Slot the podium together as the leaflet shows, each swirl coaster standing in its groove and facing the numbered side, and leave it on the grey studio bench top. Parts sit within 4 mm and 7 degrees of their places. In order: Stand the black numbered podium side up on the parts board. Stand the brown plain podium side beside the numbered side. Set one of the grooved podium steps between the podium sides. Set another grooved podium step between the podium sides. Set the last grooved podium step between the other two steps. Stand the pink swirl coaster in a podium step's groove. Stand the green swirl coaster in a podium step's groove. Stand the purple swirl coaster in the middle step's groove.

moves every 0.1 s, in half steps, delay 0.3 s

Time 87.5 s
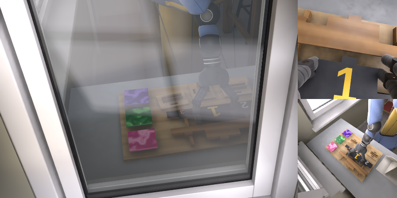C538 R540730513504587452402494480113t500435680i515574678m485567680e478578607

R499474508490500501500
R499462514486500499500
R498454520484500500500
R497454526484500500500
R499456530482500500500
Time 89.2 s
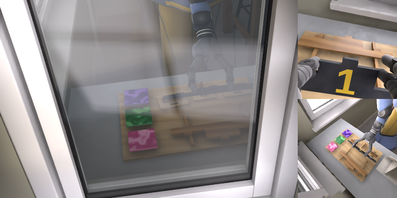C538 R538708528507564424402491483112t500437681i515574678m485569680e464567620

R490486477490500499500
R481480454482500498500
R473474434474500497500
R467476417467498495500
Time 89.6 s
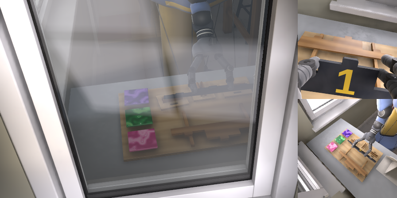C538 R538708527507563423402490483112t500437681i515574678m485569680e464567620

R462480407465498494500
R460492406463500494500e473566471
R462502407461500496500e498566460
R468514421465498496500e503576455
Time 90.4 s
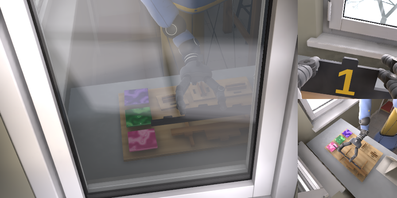C538 R526704493510526404402489487112t500437681i515574678m485569680e454587612

R482536460479498496500
R489532469486498497500
R492522483492500499500
R498508496
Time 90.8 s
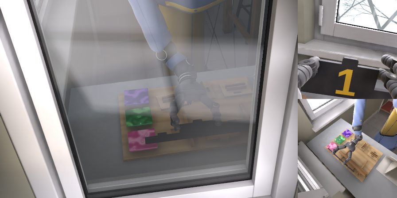C538 R520710481510511401401488488112t500437681i515574678m485569680e464597602

hold
R500494504498500500500
hold
hold
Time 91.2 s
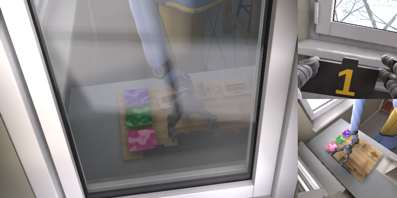C538 R518716476511504401401489489112t500437681i515574678m485569680e472604596

R500496502504500500500
R500494502508500501500t500507501m500490501
R500490500516500502500
R502490500524500501500
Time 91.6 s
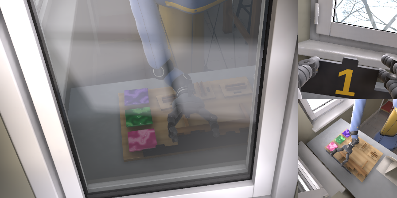C538 R518716476511504401401489489112t500437681i515574678m485569680e473605596

R500488500526500501500
R500490498528500503500
R502490498530500503500
R502490498530500503500
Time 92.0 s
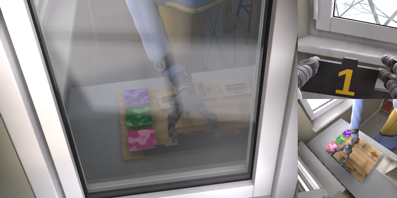C538 R518716475511514402401489488113t500436681i515574678m485569680e463602600

R502488498531500505500
R502488498531500505500
R500488498530500503500
R500490498530502503500
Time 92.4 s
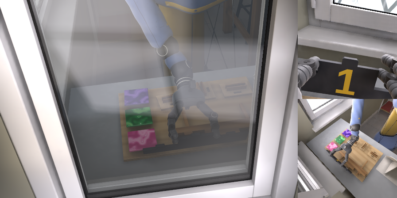C538 R518715474511534407402490485113t500436681i515574678m485569680e455597606

R500488498528502503500
R502488496526500503500
R502492498521500504500
R500492500514500503500
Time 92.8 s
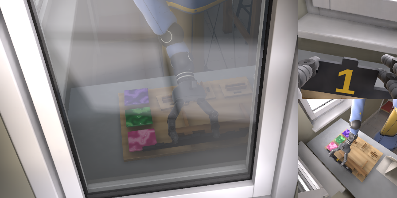C538 R518715474510554416402492483113t500436681i515574678m485569680e457591608

hold
hold
R500496504
hold
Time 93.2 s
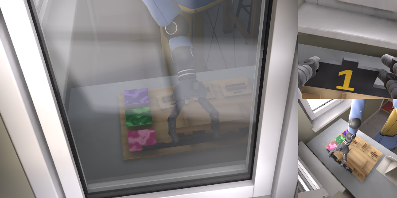C538 R518714473508566426402492482113t500436681i515574678m485569680e461587608

hold
R500498500496500500500t500505501m500493501
R502500498490500499500
R501504494484500498500
R501506490480500498500
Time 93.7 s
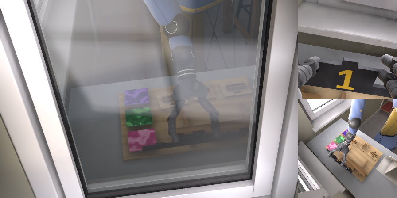C538 R518714473508567426402492482113t500436681i515574678m485569680e461587608

R501510490482500498500
R501512494486500497500e494536485
R500514498490500499500e495534486
R498514502
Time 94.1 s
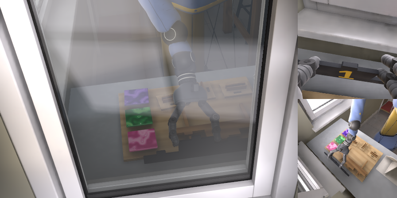C538 R519716470509558419402491483114t500436682i515574678m485569680e460590607

R500506504
hold
hold
hold
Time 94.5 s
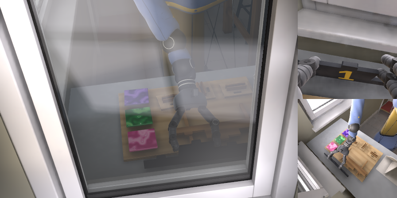C538 R518720469509553416402491484114t500436682i515574678m485569680e459595605

R501494506504500500500
R499492510508500499500
R500490516510500499500
R500490520514500501500
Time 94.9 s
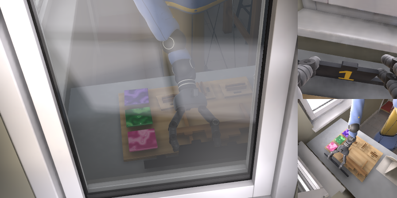C538 R518720469509553416402491483114t500436682i515574678m485569680e459595605

R498490518514500501500
R499490512510500501500
R499494508
hold
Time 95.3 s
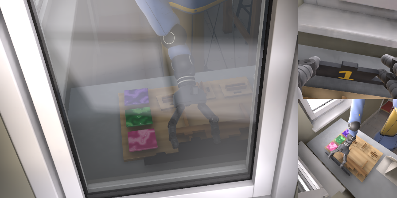C538 R518719472509560421402493483114t500436682i515574678m485569680e459593606

hold
hold
R500500504502500500500
R500504502504498500500
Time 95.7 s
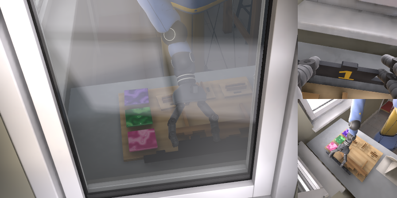C538 R518719473509563423402493482114t500436682i515574678m485569680e459591607

R500506502
R500504502
R500500504
hold
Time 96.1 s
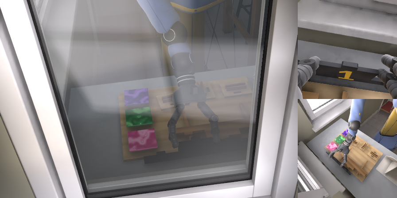C538 R518720473510564424402493482114t500436682i515574678m485569680e459591607

R500496502
hold
hold
R500496504
hold
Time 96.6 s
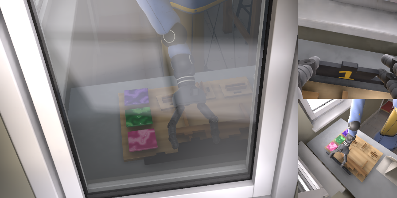C538 R518721473510564424402493481114t500436682i515574678m485569680e459592606

hold
hold
R500498502
hold
R500500504
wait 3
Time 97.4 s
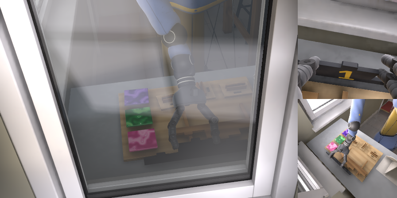C538 R518721473510564424402493481114t500436682i515574678m485569680e460592606

Rt500503500m500496500
Rt500499500m500500501
Rt500498500i500502500m500501500
Rt500497500i500503500m500503500
Rt500496500i500505500m500504500
R500494502t500491499i500505500m500507500
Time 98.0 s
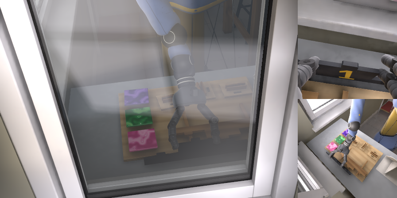C538 R518722474510564424402493481115t500435682i515574678m485571680e459592606

Rt500489497m500506499
Rt500489497m500504499
Rt500493497m500503499
Rt500496498m500502499
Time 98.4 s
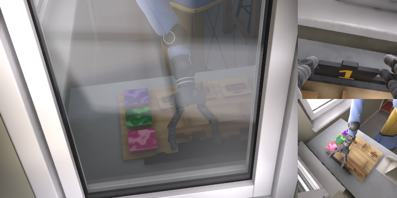C538 R518722473510564424402493481128t500428681i515579678m485576680e459593606

Rt500498498
hold
Rt500499499
Rm500501500
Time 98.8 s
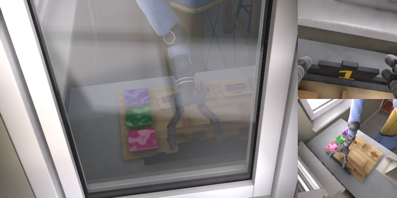C538 R518722473510564424402493481138t500420678i515580678m485579679e459593606

hold
R500488504t500505500i500496500m500496500
R500476504
R507458507502500502500i500496500
R522446514508500503500t500500501i500499500m500499500
R545446527519502504500t500507502i500494501m500495501
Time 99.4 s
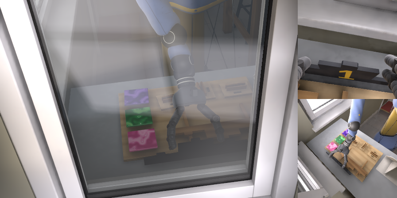C538 R518721473510564424402493481138t500420677i515580678m485580678e459592606

R571458543529502505500t500499500i500499500m500499500
R584480552535502506500t500507501i500493501m500493501
R584502552535502508500t500497498i500501499m500501499
R569524541529502507500t500504500i500497500m500498500
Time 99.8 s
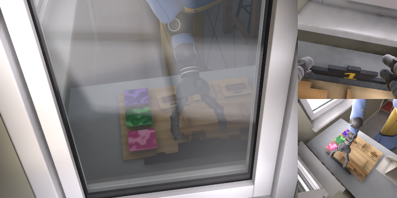C538 R523712476509569428402493481129t500424678i515575679m485575679e463585609

R547548529521500504500t500496499i500503499m500503499
R524554518512500501500
R507542507t500497499
R503522506502500500500
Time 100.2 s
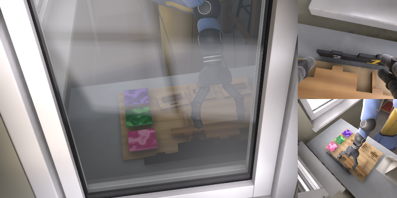C538 R539713486504584446402493481124t500426677i515572679m485572679e481578606

R501506506
hold
hold
hold
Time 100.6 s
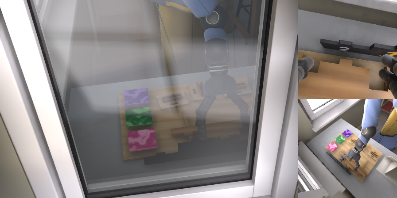C538 R542723488504587451402493481128t500424677i515574678m485574678e486582602

R500506502
R502516502
R502524502e502528484
R500526502
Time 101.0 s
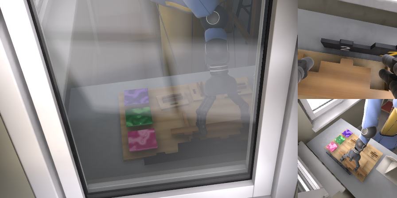C538 R543723489504587451402493480128t500424676i515574678m485574678e486582602

R498522502
R500516504
hold
hold
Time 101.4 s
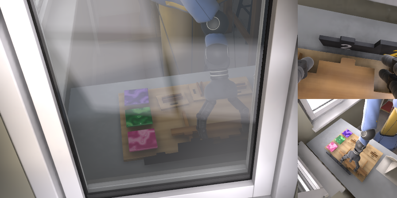C538 R543728488504587451402493481128t500424676i515574678m485574678e486585600

hold
R500496502
Rt500506501m500494501
Rt500508502m500493501
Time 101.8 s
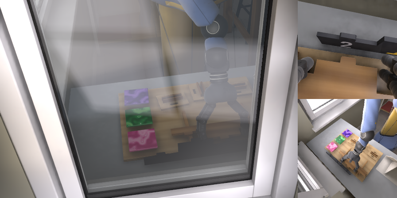C538 R543731488504587451402493481128t500424676i515574678m485574678e487586599

Rt500508502m500493501
Rt500508502m500493501
Rt500508501m500493501
Rt500508501m500493501
Rt500508501
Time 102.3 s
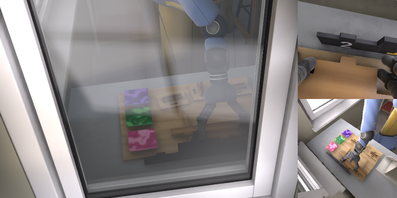C538 R543731488504587451402493481118t500431678i515574678m485568679e487586599

Rt500508501
Rt500508501
Rt500508501
Rt500508501
hold
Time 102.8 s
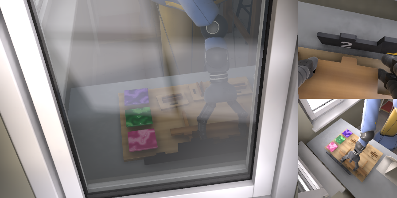C538 R543731488504587451402494480114t500435679i515574678m485568679e486586599

hold
R501486506496500500500t500505501m500494501
R499474508492500501500
R499460514486500499500
R498454520484500498500m500493501
R499454526484500498500
R497458530484500500500
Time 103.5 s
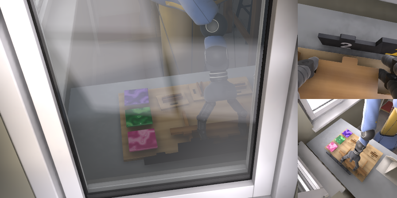C538 R543728489504586449402493481114t500435680i515574678m485569679e485585600

R496464535482500500500
R496466539482500498500
R496460543480500498500
R496456543478500498500
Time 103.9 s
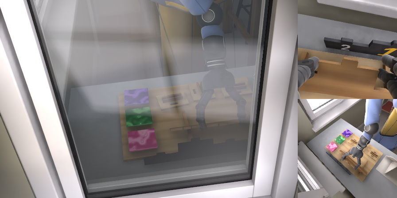C538 R542720493505579439402492481114t500435680i515574678m485569679e478579605

R497462532482500498500
R498472522488500499500
R499486512
R501492506498500500500
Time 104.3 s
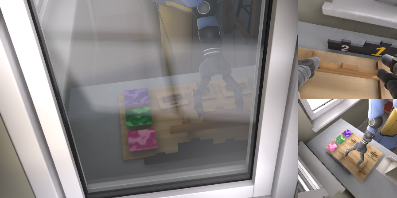C538 R541712501507569427402491482114t500435680i515574678m485569679e471575611

hold
hold
R495488490
R488478477
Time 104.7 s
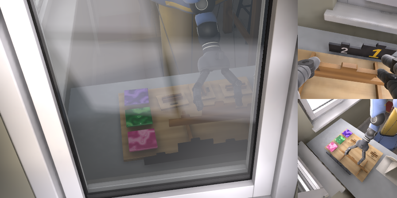C538 R541708504507564424402490483114t500435680i515574678m485569679e469574613

R477466456500500498500
R469454435
R461446420
R457444416
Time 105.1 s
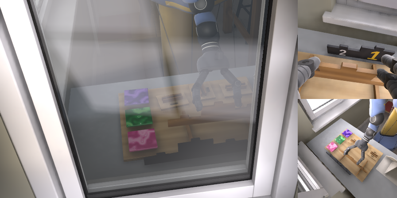C538 R540707501507564424402490483113t500436680i515574678m485568680e468573613

R457446412500500498500
R457454414
R457472418
R465496431498500498500
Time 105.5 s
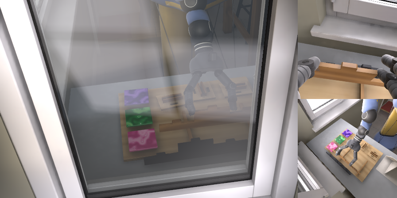C538 R532697484507565424402491483114t500435680i515574678m485569679e465574614

R474526446e503552468
R480554462
R486568477
R493568491
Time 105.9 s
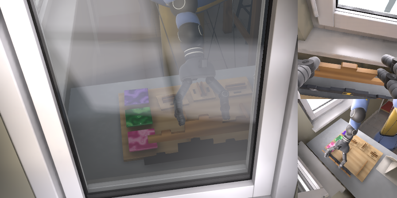C538 R523692466508565424402493483114t500435680i515574678m485569679e465578612

R498564500
R500558504
R500548504
R500532504
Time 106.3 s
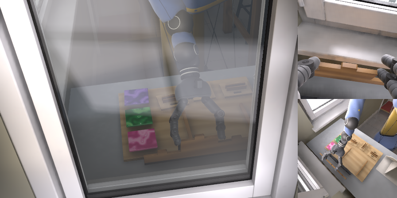C538 R520706460508565424402493483114t500435680i515574678m485569679e467587605

R500514504
R500500504
hold
hold
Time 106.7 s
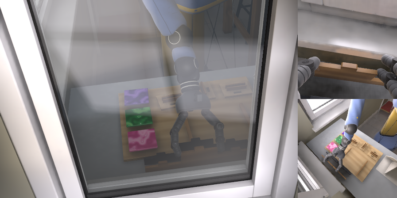C538 R520717459508564424402493483114t500435680i515574678m485569679e469593602

R500502504
R500506502
R500506502
R500504504
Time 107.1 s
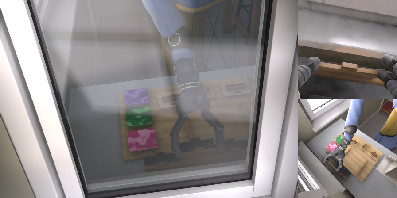C538 R520717460509564424402493483114t500435680i515574678m485569679e469593602

R500502504
R500500502
R500498502
hold
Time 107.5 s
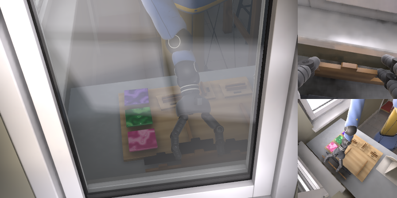C538 R520720460509564424402493483114t500435680i515574678m485569679e469594601

R498498504
hold
hold
R500498502
hold
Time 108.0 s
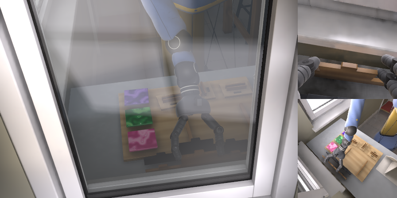C538 R520720460509564424402493483114t500435680i515574678m485569679e469595601

R500496502498500500500
R500494502
R500494502496500498500
hold
R498496504
R500498504498500500500
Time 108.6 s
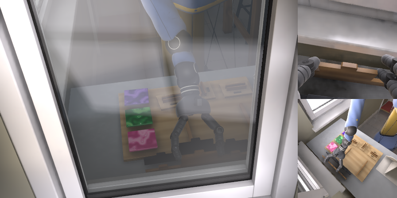C538 R520720459509563423402493483114t500435680i515574678m485569679e469595601

hold
hold
R500496504
R500494504498500500500
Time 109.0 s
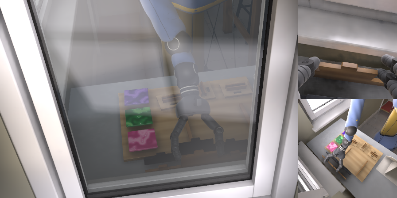C538 R520721460509562422402492483114t500435680i515574678m485569679e469595601

hold
R502498502498500498500
hold
hold
hold
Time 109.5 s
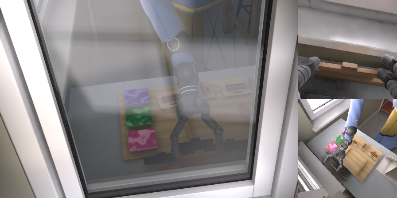C538 R520721460509561422402492483114t500435680i515574678m485569679e468595601

Rt500503500m500495501
Rt500501500m500498500
Rt500499500i500501500m500501500
Rt500498500i500503500m500502500
Rt500496500i500504500m500503500
Rt500495500i500505500m500504500
Rt500488499i500505500m500507500
Rt500488498i500503500m500506499
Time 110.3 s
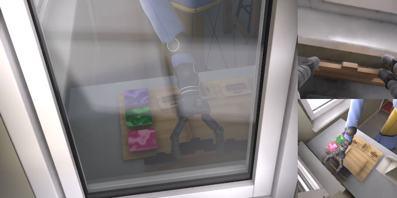C538 R520721460509561421402493483116t500434680i515575678m485571679e468596601

Rt500490497i500501500m500505499
hold
hold
hold
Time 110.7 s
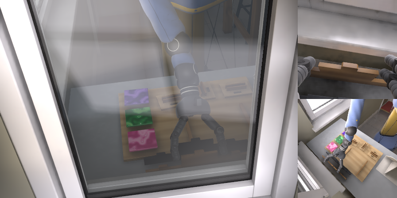C538 R520721460509561421402493483133t500424679i515581678m485577679e468596601

Rt500499500
Rm500501500
hold
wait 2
R500482504t500508500i500492500m500492500
